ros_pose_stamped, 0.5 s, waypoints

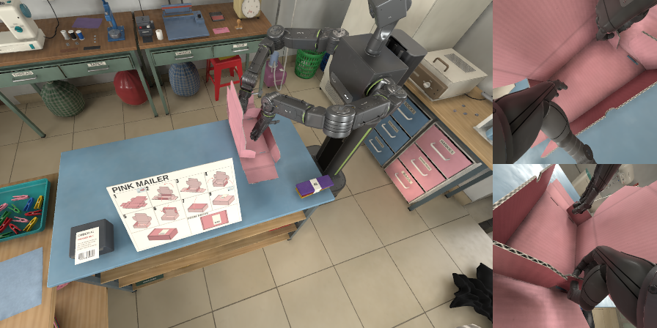R 591 -124 860, 26 -7 -96, 44 90 5, 0, tips 12 30 90, 16 41 90, 5 38 52, -9 36 47, -18 35 43. L 498 38 908, -53 -1 -85, -85 -2 53, 81, tips 13 31 89, 17 -111 89, 4 -120 86, -11 -111 88, -26 -105 69. Base. Camera 870 713 1777, -21 -50 -84, -95 30 6
right_pose: {position: {x: 0.5911, y: -0.1237, z: 0.8604}, orientation: {x: 0.225, y: 0.965, z: -0.007, w: 0.136}}
right_gripper: {position: 0.0000}
right_thumb: {thumb_x: 0.0116, thumb_y: 0.0298, thumb_z: 0.0902}
right_index: {index_x: 0.0164, index_y: 0.0413, index_z: 0.0904}
right_middle: {middle_x: 0.0054, middle_y: 0.0379, middle_z: 0.0516}
right_ring: {ring_x: -0.0086, ring_y: 0.0358, ring_z: 0.0473}
right_little: {little_x: -0.0183, little_y: 0.0355, little_z: 0.0428}
left_pose: {position: {x: 0.4976, y: 0.0376, z: 0.9076}, orientation: {x: 0.687, y: -0.674, z: -0.192, w: 0.194}}
left_gripper: {position: 0.0806}
left_thumb: {thumb_x: 0.0129, thumb_y: 0.0313, thumb_z: 0.0887}
left_index: {index_x: 0.0173, index_y: -0.1106, index_z: 0.0891}
left_middle: {middle_x: 0.0039, middle_y: -0.1201, middle_z: 0.0862}
left_ring: {ring_x: -0.0106, ring_y: -0.1109, ring_z: 0.0875}
left_little: {little_x: -0.0260, little_y: -0.1053, little_z: 0.0694}
base: {forward: 0.0000, left: 0.0000, turn_left: 0.000}

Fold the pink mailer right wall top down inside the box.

right_pose: {position: {x: 0.5907, y: -0.1239, z: 0.8526}, orientation: {x: 0.225, y: 0.965, z: -0.007, w: 0.134}}
right_gripper: {position: 0.0005}
right_thumb: {thumb_x: 0.0176, thumb_y: 0.0513, thumb_z: 0.0747}
right_index: {index_x: 0.0212, index_y: 0.0226, index_z: 0.0739}
right_middle: {middle_x: 0.0053, middle_y: 0.0376, middle_z: 0.0527}
right_ring: {ring_x: -0.0089, ring_y: 0.0352, ring_z: 0.0470}
right_little: {little_x: -0.0179, little_y: 0.0347, little_z: 0.0434}
left_pose: {position: {x: 0.5073, y: 0.0656, z: 0.9092}, orientation: {x: 0.723, y: -0.683, z: -0.078, w: 0.073}}
left_thumb: {thumb_x: 0.0125, thumb_y: 0.0313, thumb_z: 0.0888}
left_index: {index_x: 0.0173, index_y: -0.1106, index_z: 0.0892}
left_middle: {middle_x: 0.0034, middle_y: -0.1113, middle_z: 0.0905}
left_ring: {ring_x: -0.0100, ring_y: -0.1110, ring_z: 0.0874}
base: {forward: -0.0001, left: 0.0000, turn_left: 0.000}
